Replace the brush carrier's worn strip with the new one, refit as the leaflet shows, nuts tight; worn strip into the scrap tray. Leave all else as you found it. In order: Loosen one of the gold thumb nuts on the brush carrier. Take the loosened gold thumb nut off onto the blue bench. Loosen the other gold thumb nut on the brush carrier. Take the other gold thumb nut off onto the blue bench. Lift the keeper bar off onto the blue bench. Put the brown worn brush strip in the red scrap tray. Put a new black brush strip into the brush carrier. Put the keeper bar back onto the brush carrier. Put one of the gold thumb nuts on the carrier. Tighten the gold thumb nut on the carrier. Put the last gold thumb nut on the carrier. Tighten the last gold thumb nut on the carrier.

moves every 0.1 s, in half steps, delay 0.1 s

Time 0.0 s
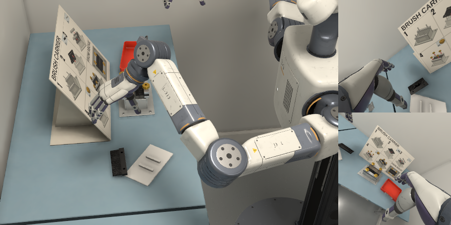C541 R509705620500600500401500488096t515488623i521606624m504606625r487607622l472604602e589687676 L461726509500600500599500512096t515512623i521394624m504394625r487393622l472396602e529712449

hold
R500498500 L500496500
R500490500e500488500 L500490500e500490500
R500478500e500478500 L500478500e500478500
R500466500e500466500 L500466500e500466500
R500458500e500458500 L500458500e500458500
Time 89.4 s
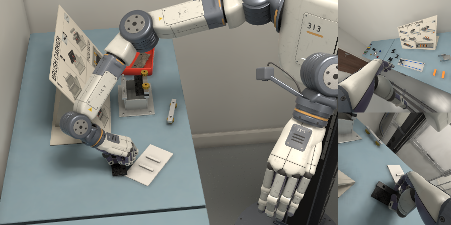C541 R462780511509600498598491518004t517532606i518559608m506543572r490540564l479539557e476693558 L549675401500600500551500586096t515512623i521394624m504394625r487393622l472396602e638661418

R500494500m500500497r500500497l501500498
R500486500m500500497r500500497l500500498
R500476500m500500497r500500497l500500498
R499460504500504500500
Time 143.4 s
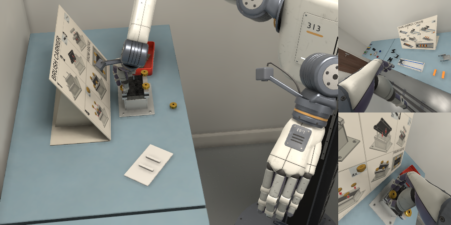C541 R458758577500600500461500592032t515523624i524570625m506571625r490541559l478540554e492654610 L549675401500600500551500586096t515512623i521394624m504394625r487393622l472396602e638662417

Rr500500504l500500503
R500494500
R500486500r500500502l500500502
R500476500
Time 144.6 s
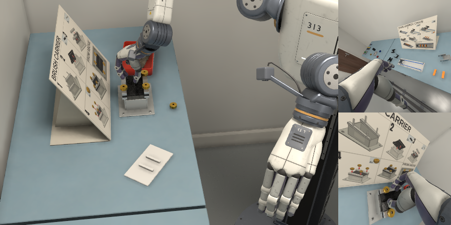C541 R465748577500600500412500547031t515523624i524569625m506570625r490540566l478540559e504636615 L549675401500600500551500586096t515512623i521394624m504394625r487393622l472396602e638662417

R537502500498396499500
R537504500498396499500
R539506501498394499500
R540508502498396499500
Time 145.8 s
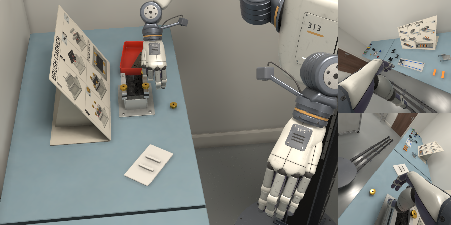C541 R489754577500600500520500402031t515523624i524569625m506570625r490540566l478540559e531654638 L549675401500600500551500586096t515512623i521394624m504394625r487393622l472396602e638662417

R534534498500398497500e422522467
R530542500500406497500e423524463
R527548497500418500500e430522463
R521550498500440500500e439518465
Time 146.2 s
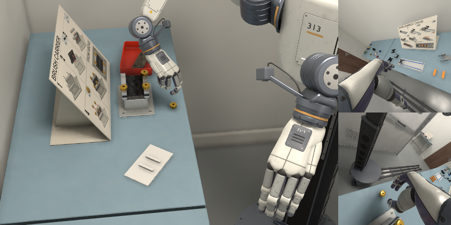C541 R497761577500600500579500439031t515523624i524569625m506570625r490540566l478540559e516659632 L549675401500600500551500586096t515512623i521394624m504394625r487393622l472396602e637662418

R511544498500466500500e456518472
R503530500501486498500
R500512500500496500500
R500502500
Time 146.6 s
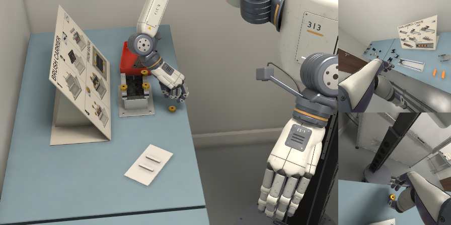C541 R500769577500600500594500466031t515523624i524569625m506570625r490540566l478540559e507662626 L549675401500600500551500586096t515512623i521394624m504394625r487393622l472396602e638661417

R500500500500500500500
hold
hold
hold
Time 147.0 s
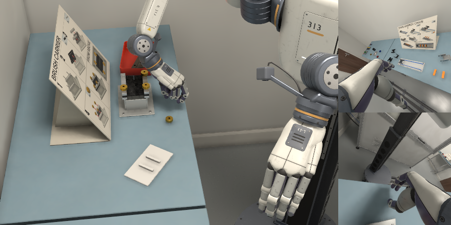C541 R499770577500600500594500466031t515523624i524569625m506570625r490540566l478540559e506662626 L549675401500600500551500586096t515512623i521394624m504394625r487393622l472396602e638661417

R497498483
R494494464
R489494434
R485496419
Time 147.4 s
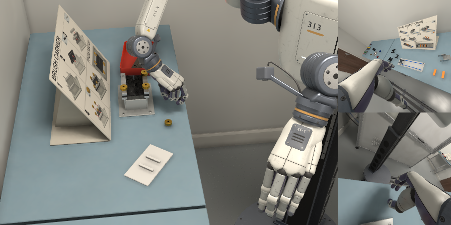C541 R499769573500600500594500466031t515523624i524569625m506570625r490540566l478540559e504663624 L549675401500600500551500586096t515512623i521394624m504394625r487393622l472396602e638661417

R488502429
R492506457e477516478
R497506480
R499502494
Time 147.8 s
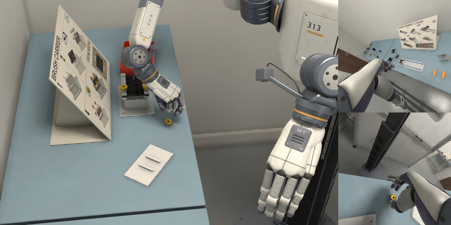C541 R496769560500600501594500466031t515523624i524569625m506570625r490540566l478540559e497666617 L549676401500600500551500586096t515512623i521394624m504394625r487393622l472396602e638661417

hold
hold
hold
hold
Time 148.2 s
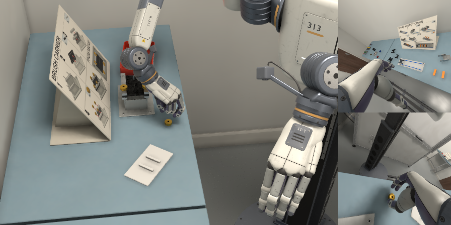C541 R496770559500600500594500466031t515523624i524569625m506570625r490540566l478540559e496667617 L549675401500600500551500586096t515512623i521394624m504394625r487393622l472396602e638662418

R498512486
R495522474
R495528479
R498526493
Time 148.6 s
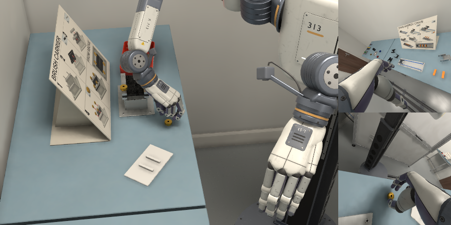C541 R496772557500600500594500466031t515523624i524569625m506570625r490540566l478540559e494668614 L549675401500600500551500586096t515512623i521394624m504394625r487393622l472396602e638662417

R500522500
R500516500t500505500i500496500m500495500
R500510500t500510500m500491500
Ri500496500m500496500
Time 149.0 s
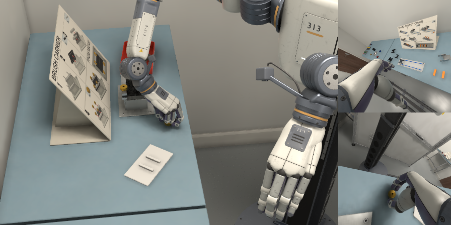C541 R495776555500600500594500466031t515524624i524569625m506570625r490540566l478540559e491669611 L549675401500600500551500586096t515512623i521394624m504394625r487393622l472396602e638662417

Rt500503500i500496500m500496500
Rt499497500i500496500m500501500
Ri500498500
Rt500506498m500498499
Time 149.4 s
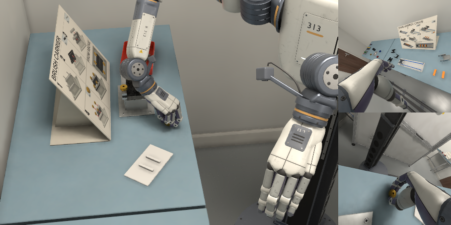C541 R495777555500600500594500466020t516530624i524565625m506564625r490540566l478540559e490669610 L549675401500600500551500586096t515512623i521394624m504394625r487393622l472396602e638662417

Rt501512497i499497498m500495498r500500497l501500498
Rt501510498i499498499m500496499
Rt501509498i499496498m500495498r500500497l501500497
R500492500t500508498i499495499r500500497
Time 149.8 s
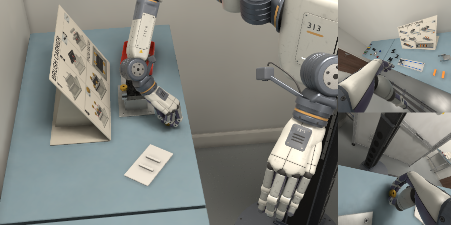C541 R495777555500600500594500466018t515531624i524564625m506564625r490540564l479540558e490669610 L549675401500600500551500586096t515512623i521394624m504394625r487393622l472396602e638662417

R500482500r500500497l500500498
R496458505500494500500t500509498r500500497l500500498
R490438510500484500500r500500497l500500498
R479426522500464500500l500501498
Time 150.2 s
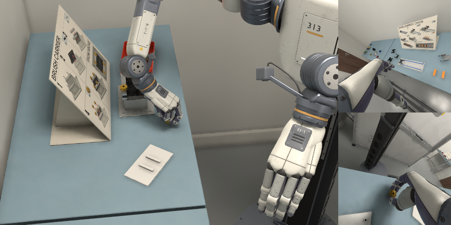C541 R495773556500600500595500467018t515531624i523563625m506564625r490540561l479540555e492668613 L549675401500600500551500586096t515512623i521394624m504394625r487393622l472396602e638662417

R468426533500444500500t501511497i499495498m499494498r500501497l500501498e517498520
R458436541500432500500t501513496i499494498l500501498
R452448544500424500500l500501498
R452460549503420500500m500494498r499501499
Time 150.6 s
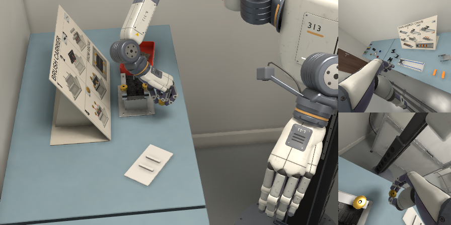C541 R489758562500600499600500502017t515531624i523563625m506563625r490541557l479541552e497667617 L549675401500600500551500586096t515512623i521394624m504394625r487393622l472396602e638662417

R452468549503420500500m500493498l500501499
R449474549502418501500
R449480549502416501500r500502499e504500505
R450484550502416501500
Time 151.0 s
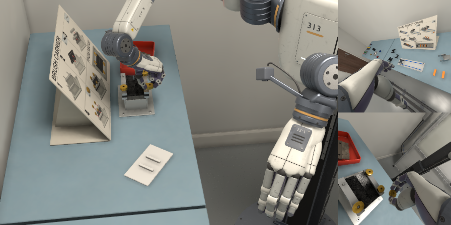C541 R480751571500600499587500550017t515531624i523563625m506563625r490541556l478542551e496665616 L549675401500600500551500586096t515512623i521394624m504394625r487393622l472396602e638662417

R450488550502416501500
R449492552503414500500
R448496551503414500500
R449502549500414500500e531480525
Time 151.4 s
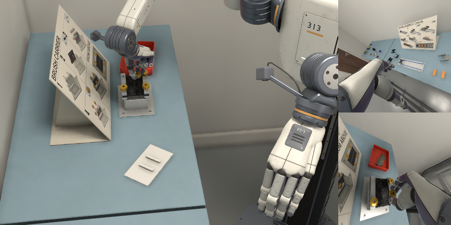C541 R470748582500600499544501590017t515531624i523563625m506563625r490543556l478542551e499663619 L549675401500600500551500586096t515512623i521394624m504394625r487393622l472396602e638662417

R452508549500418500500e537478530
R459518542502430501500e529480521
R470524530502448501500e517484510
R484524515500470500500e508492506
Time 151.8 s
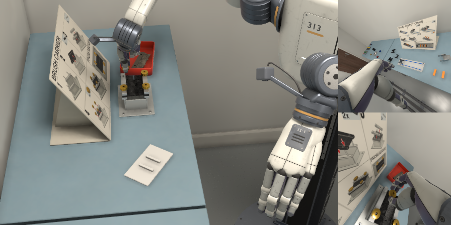C541 R459749592501600500486500599017t515531624i523563625m506563625r490543556l478542551e505659624 L549675401500600500551500586096t515512623i521394624m504394625r487393622l472396602e638662417

R494520505
Rt500512497m500493497
R500506500
hold
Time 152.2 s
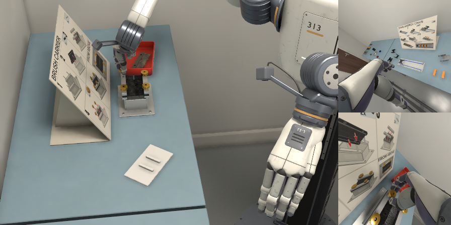C541 R456753595501600500469500595017t515531624i523563625m506563625r490543556l478542551e506658625 L549675401500600500551500586096t515512623i521394624m504394625r487393622l472396602e638661417

hold
hold
R500502500
R501506498500500503500
R501508498
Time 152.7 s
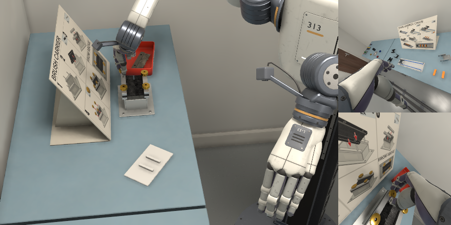C541 R456753595501600500469500595017t515531624i523563625m506563625r490543556l478542551e505658625 L549675401500600500551500586096t515512623i521394624m504394625r487393622l472396602e638661417

R500510500
R500510500
R500510500
R500510500
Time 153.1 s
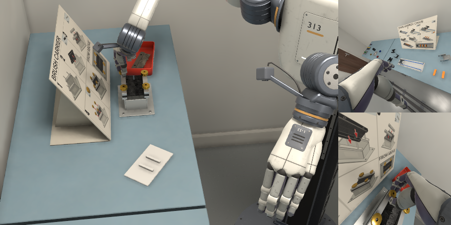C541 R456755595499600500469500595017t515531624i523563625m506563625r490543556l478542551e504659624 L549675401500600500551500586096t515512623i521394624m504394625r487393622l472396602e638661417

R500508500t499513496
R500504500
hold
hold
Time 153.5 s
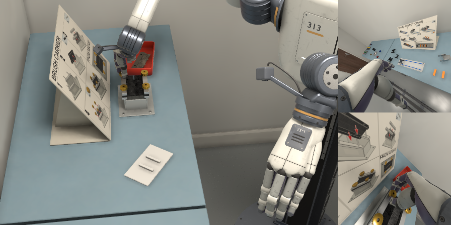C541 R456757595499600500469500595017t514531624i523563625m506563625r490543556l478542551e504659623 L549675401500600500551500586096t515512623i521394624m504394625r487393622l472396602e638661417

R502502501498514499500t500514496m500493497
R500502503500536497500
R500502503501568498500e476524482
R502502501500594500500
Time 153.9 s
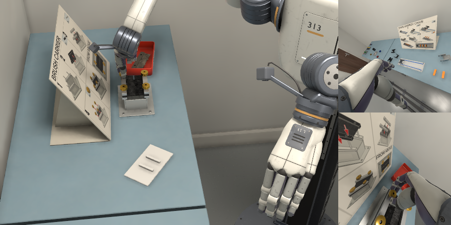C541 R456757595500600500480500598017t514531624i523563625m506563625r490543556l478542551e502660622 L549675401500600500551500586096t515512623i521394624m504394625r487393622l472396602e638661417

R502502501500608500500t501515495
R502500501500610500500
R502500501500610500500e478518479
R502502501498610499500
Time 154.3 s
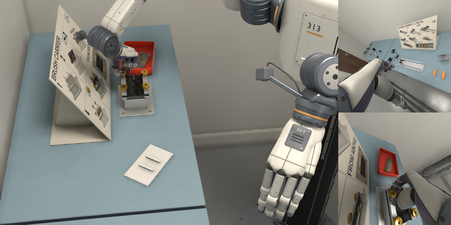C541 R456757595499600500558500581017t514531624i523563625m506563625r490543556l478542551e496665617 L549675401500600500551500586096t515512623i521394624m504394625r487393622l472396602e638662417

R503502500498612499500
R503500500498610499500e499510502
R503500500500608500500
R503500500500608500500
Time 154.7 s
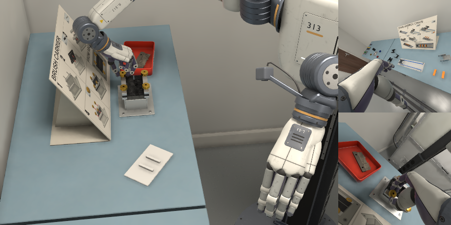C541 R456757595500600500599500515017t514531624i523562625m506562624r490543556l478542551e494667615 L548675401500600500551500586096t515512623i521394624m504394625r487393622l472396602e638662417

R503500500500612500500e531502533
R503500500499612502500
R503502500499610502500
R503502500499610502500e559492551
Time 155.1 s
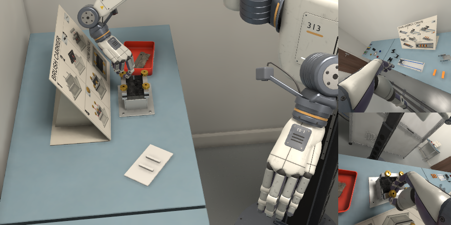C541 R456757595500600501580501440017t514530624i523562625m506562624r490543556l478542551e500668620 L549675401500600500551500586096t515512623i521394624m504394625r487393622l472396602e638662417

R501500498499610502500
R501500498499610502500e578484553
R501502498499612502500
R501502498499612502500e576470539
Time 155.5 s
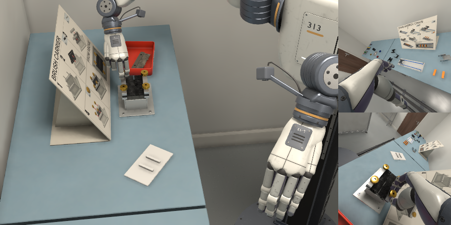C541 R457757595500600501522501403017t513530624i523562624m506563625r490543556l478542551e513665631 L549675401500600500551500586096t515512623i521394624m504394625r487393622l472396602e638662417

R500500500499610502500
R498500499499610502500
R498502499502610501500t503515495i500496499
R497500498502612501500
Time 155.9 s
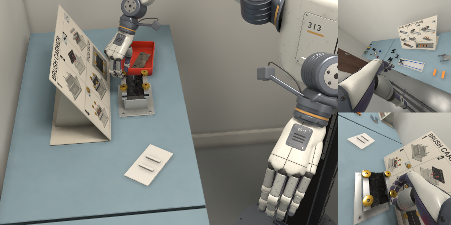C541 R457757595501600500437500422017t513531624i523562625m506563625r490543556l478542551e525656636 L549675401500600500551500586096t515512623i521394624m504394625r487393622l472396602e638662417

R497500498499610502500
R497500498499610502500
R497500498502610501500
R497502500503606500500t502512497i499497499m500495498e431482442
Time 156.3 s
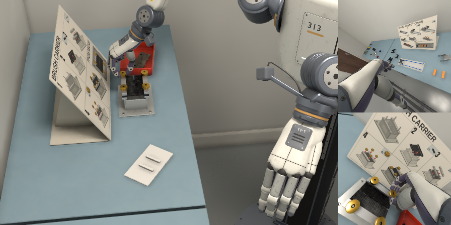C541 R457757595500600499400500491017t514531624i524562625m506563625r490543556l478542551e516640626 L549675401500600500551500586096t515512623i521394624m504394625r487393622l472396602e638661417

R500502500503582500500t501504499i500499500m500498499
R500502500501550498500t500499500i500501500m500501500
R500500500500510500500t500497500i500503500m500503500
R499500502500472500500t500495500i500504500m500504500
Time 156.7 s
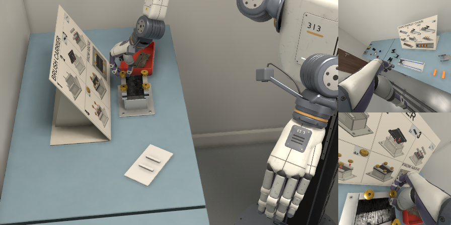C541 R457757595500600500408500539019t514530624i524563625m506564625r490543556l478542551e506638618 L549676401500600500551500586096t515512623i521394624m504394625r487393622l472396602e638661417

R497500500500434500500i500504500
R497498498500406500500m500503500r500499501l500499501
R500498497500392500500t501498500i500502500r500499502
R502498501500388500500m500502500r500498506l501498505
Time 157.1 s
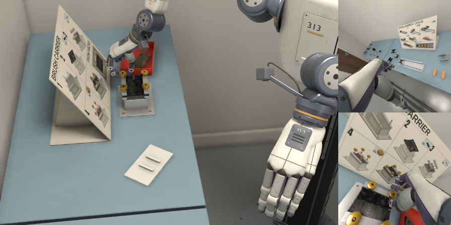C541 R456757594500600500400500491028t514525624i524568625m506568625r490543556l478541551e511637622 L549675401500600500551500586096t515512623i521394624m504394625r487393622l472396602e638661417

R504500505500388500500i499501500r500499504l501499503
R504502505500388500500t500499501r500497504l501498504
R500502503500388500500r500498503l501498503
R500502500498388499500i500501500r500499503
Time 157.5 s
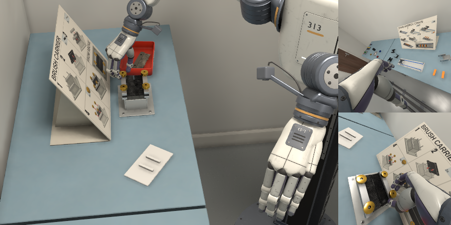C541 R457757595500600501438501422031t515524624i523569625m506570625r490540562l479539556e525651635 L549675401500600500551500586096t515512623i521394624m504394625r487393622l472396602e638662417

R498500499498388499500r500500502l500500502e458570489
R498500499498388499500r500500502
R498498499500390500500r500500502
R498498499500388500500l500500501e418522452
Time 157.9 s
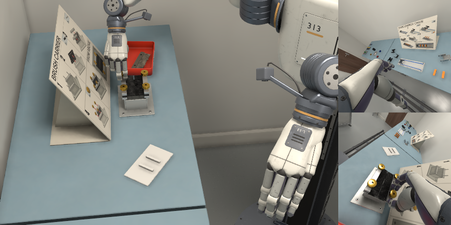C541 R457758595500600500513500401031t514524625i524570625m506570625r490539565l479539558e519666634 L549675401500600500551500586096t515512623i521394624m504394625r487393622l472396602e638662417

R498500499500388500500r500501501
R498500499501388498500l500500501
R500500497501388498500e436506448
R500500497501388498500
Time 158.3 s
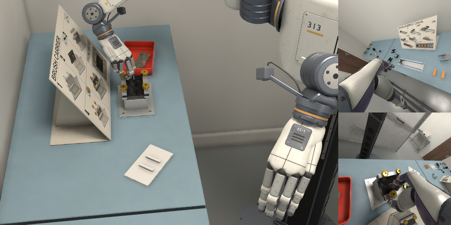C541 R457757595499600500580501439031t514524625i524570625m506570625r490540566l478539559e503668624 L549675401500600500551500586096t515512623i521394624m504394625r487393622l472396602e638661417

R498500499500388500500
R500498500501388498500
R501498498501388498500e485498484
R500500497500388500500
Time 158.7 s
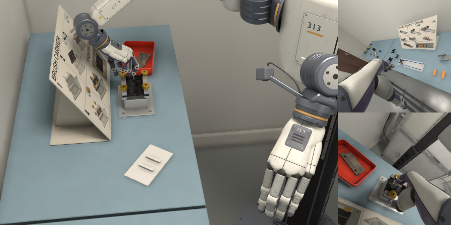C541 R457757595500600500599500515031t514524625i524570625m506570625r490540566l478539559e495668616 L549675401500600500551500586096t515512623i521394624m504394625r487393622l472396602e638661417

R497500498500388500500
R498500499502388501500e508490509
R500500500502392501500
R501500498500392500500t501506500i500496501m500495501e525488526
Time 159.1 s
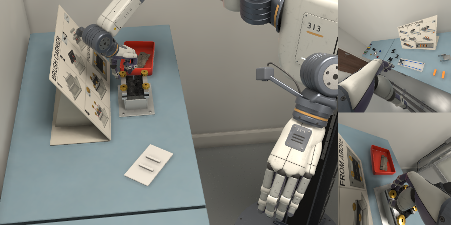C541 R456757595500600499565500576031t514524625i524570625m506570625r490540566l478539559e495667616 L549675401500600500551500586096t515512623i521394624m504394625r487393622l472396602e638662418

R500500500500390500500i500490501m500490501
R500500500500394500500t500506499i500493500m500496500
R500500500502418501500t500505500i500494500m500495500
R501498498500448503500t500506499i500498499m500499499e523484517
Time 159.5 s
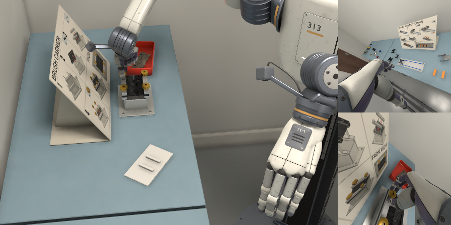C541 R457757595501600500484500599020t515528625i524563626m506563626r490540566l478539559e501662622 L549675401500600500551500586096t515512623i521394624m504394625r487393622l472396602e638661417

R500500500499476502500t501511497i499495498m500495498r500500498l501501498
R500500500500492500500t501513496i499493497m500494497r500500497
Rt500513496l501501497
Rt500514496i499491498m500493498r500500497
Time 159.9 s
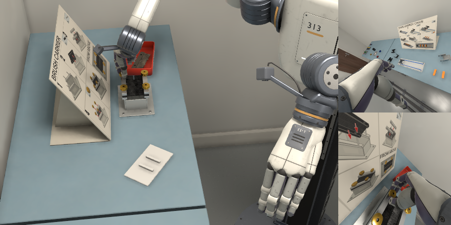C541 R457757595500600500468500595017t516530624i524563625m506562625r490540564l479540558e504660624 L549675401500600500551500586096t515512623i521394624m504394625r487393622l472396602e638662417

R500500500500504500500t500514496r500500497l500500498
R499498502500516500500t500515496l500500498
R499498502500536500500m500493497r500500497l500500498
R499500502499568502500t500516495i498492497l500501498e477524483
